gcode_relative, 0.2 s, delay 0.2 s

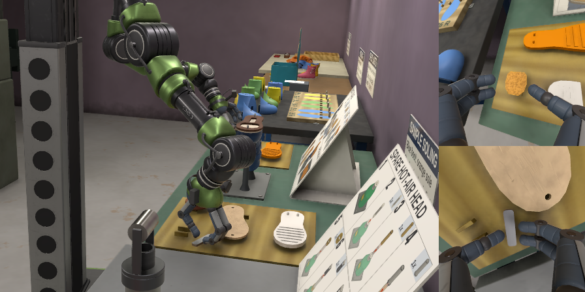R 387 -523 772, 0 0 -100, 81 -58 0, 21, tips 0 -20 129, 12 18 131, -12 18 130. L 475 350 841, 68 21 -71, -6 -94 -33, 49, tips 0 33 130, 12 -32 131, -12 -32 131. Base. Camera 425 -1624 1305, -1 96 -27, 100 2 5

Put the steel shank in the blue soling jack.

T1 G91 G1 X0.0 Y-0.5 Z-0.1 A0.0 B0.1 C-6.4 S20.7
T2 G91 G1 X0.0 Y0.0 Z0.0 A0.0 B0.0 C0.0 S48.9
